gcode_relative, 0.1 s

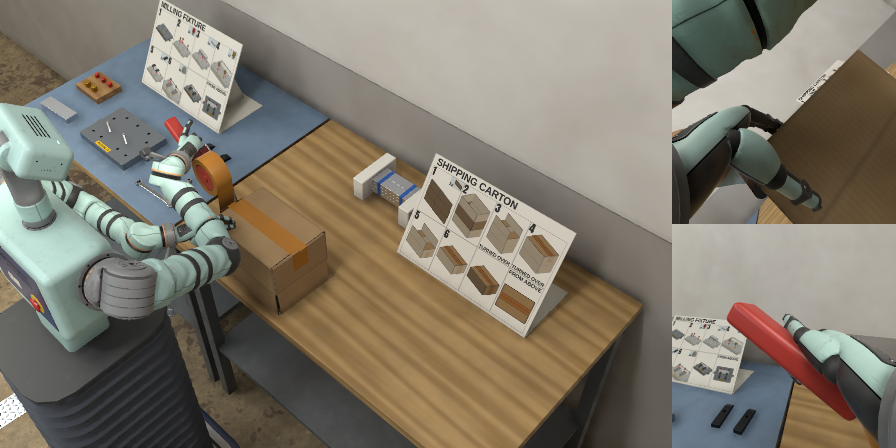R 495 217 257, 35 71 -61, 92 -14 37, 0, tips 52 83 64, 18 35 68, 4 34 64. L 379 -33 159, 63 -31 -71, -63 32 -71, 81, tips 13 10 103, 18 -90 104, 4 -91 105. Base. Camera -327 -1245 1643, 46 50 -73, 70 -71 -5

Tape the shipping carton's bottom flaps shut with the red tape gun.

T1 G91 G1 X0.0 Y8.7 Z-4.7
T2 G91 G1 X0.0 Y0.0 Z0.0 A0.0 B0.0 C0.0 S73.3
